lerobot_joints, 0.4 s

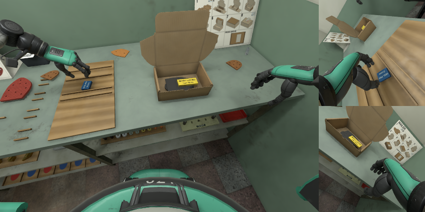R joints 26 125 -38 131 106 -22 3, 388 -359 150, 0 0 -100, 95 30 0, 60, tips 15 9 124, 21 85 126, 4 84 125, -13 85 122, -27 87 109. L joints 81 61 -79 63 124 -76 -94, 552 371 86, 14 -2 -99, -7 100 -3, 52, tips 15 -13 124, 24 -80 125, 7 -80 125, -10 -40 66, -22 -39 59. Torso joints 257. Base. Head 0 50. Camera 123 0 477, 55 0 -84, 0 -100 0
{"right_j1.pos": 25.5, "right_j2.pos": 124.8, "right_j3.pos": -37.7, "right_j4.pos": 131.2, "right_j5.pos": 106.3, "right_j6.pos": -21.9, "right_j7.pos": 2.7, "right_grip.pos": 63, "right_thumb_x.pos": 14.9, "right_thumb_y.pos": 9.2, "right_thumb_z.pos": 124.3, "right_index_x.pos": 20.7, "right_index_y.pos": 84.7, "right_index_z.pos": 125.6, "right_middle_x.pos": 3.9, "right_middle_y.pos": 84.0, "right_middle_z.pos": 125.4, "right_ring_x.pos": -12.7, "right_ring_y.pos": 84.7, "right_ring_z.pos": 121.6, "right_little_x.pos": -27.2, "right_little_y.pos": 86.6, "right_little_z.pos": 109.2, "left_j1.pos": 80.9, "left_j2.pos": 60.5, "left_j3.pos": -79.4, "left_j4.pos": 62.6, "left_j5.pos": 123.8, "left_j6.pos": -75.6, "left_j7.pos": -94.2, "left_grip.pos": 54, "left_thumb_x.pos": 15.0, "left_thumb_y.pos": -13.3, "left_thumb_z.pos": 124.3, "left_index_x.pos": 23.6, "left_index_y.pos": -80.2, "left_index_z.pos": 125.4, "left_middle_x.pos": 6.5, "left_middle_y.pos": -79.8, "left_middle_z.pos": 125.3, "left_ring_x.pos": -9.9, "left_ring_y.pos": -39.9, "left_ring_z.pos": 65.9, "left_little_x.pos": -21.6, "left_little_y.pos": -39.1, "left_little_z.pos": 59.4, "t1.pos": 256.7, "forward.pos": 0.0, "left.pos": 0.0, "turn_left.pos": 0.0, "pan.pos": 0.0, "tilt.pos": 50.3}

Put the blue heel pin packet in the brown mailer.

{"right_j1.pos": 25.6, "right_j2.pos": 124.8, "right_j3.pos": -37.8, "right_j4.pos": 131.2, "right_j5.pos": 106.3, "right_j6.pos": -21.9, "right_j7.pos": 2.7, "right_grip.pos": 63, "right_thumb_x.pos": 14.9, "right_thumb_y.pos": 9.8, "right_thumb_z.pos": 124.1, "right_index_x.pos": 20.3, "right_index_y.pos": 84.3, "right_index_z.pos": 125.7, "right_middle_x.pos": 4.3, "right_middle_y.pos": 84.9, "right_middle_z.pos": 125.4, "right_ring_x.pos": -12.7, "right_ring_y.pos": 85.2, "right_ring_z.pos": 121.6, "right_little_x.pos": -27.2, "right_little_y.pos": 86.7, "right_little_z.pos": 109.2, "left_j1.pos": 73.7, "left_j2.pos": 57.1, "left_j3.pos": -78.5, "left_j4.pos": 57.4, "left_j5.pos": 124.4, "left_j6.pos": -71.4, "left_j7.pos": -100.4, "left_grip.pos": 54, "left_thumb_x.pos": 14.8, "left_thumb_y.pos": -13.2, "left_thumb_z.pos": 124.3, "left_index_x.pos": 23.5, "left_index_y.pos": -79.5, "left_index_z.pos": 125.4, "left_middle_x.pos": 6.5, "left_middle_y.pos": -79.7, "left_middle_z.pos": 125.2, "left_ring_x.pos": -9.9, "left_ring_y.pos": -39.9, "left_ring_z.pos": 66.0, "left_little_x.pos": -21.4, "left_little_y.pos": -39.1, "left_little_z.pos": 59.4, "t1.pos": 256.7, "forward.pos": 0.1, "left.pos": 0.0, "turn_left.pos": 0.0, "pan.pos": -0.1, "tilt.pos": 50.3}
